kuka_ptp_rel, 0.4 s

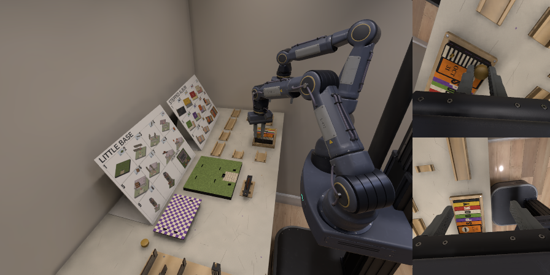R joints 23 -6 -6 107 -19 70 68, 295 -423 174, 0 0 -100, -100 3 0, 98. L joints -66 68 -23 63 10 68 161, 383 -242 61, 0 0 -100, 92 39 0, 24. Torso joints 453. Camera 311 746 667, 29 -80 -53, -95 -30 -7

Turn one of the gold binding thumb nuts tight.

R: GRIP(98.9)
L: PTP_REL {A1 4.30, A2 -1.21, A3 8.98, A4 -0.14, A5 -9.09, A6 -0.24, A7 -37.64}
L: GRIP(16.8)
